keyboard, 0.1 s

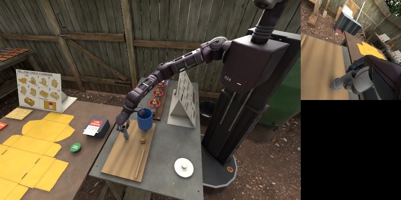R -168 644 498, 0 100 0, -79 0 -62, 17, tips 13 25 104, 20 55 105, 5 55 105, -8 33 49, -18 33 44. Base. Camera 758, -2 65 76, 100 3 0

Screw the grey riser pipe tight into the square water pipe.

> d1 r22 w3 e2 x15
